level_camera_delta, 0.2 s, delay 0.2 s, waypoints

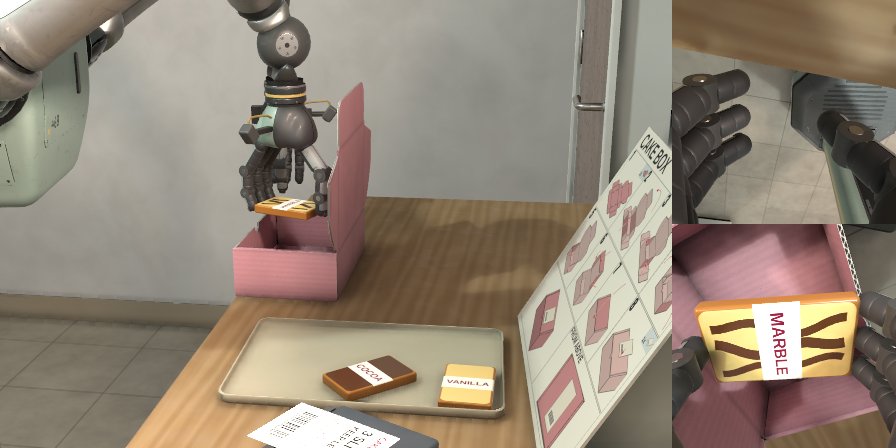R -76 390 1348, 0 100 -2, -85 1 53, 90, tips 0 -57 145, 23 51 147, 0 51 146, -23 51 147. L -99 426 1618, 0 100 1, -7 1 -100, 42, tips 0 31 145, 23 -29 147, 0 -29 146, -23 -28 146. Base. Camera 508, 0 30 95, 100 2 0

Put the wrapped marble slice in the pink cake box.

R517506565501465500485t500512501i500493500m500493500r500492500 L500500499500499500499t500500500i500500500m500500500r500500500 B500500500
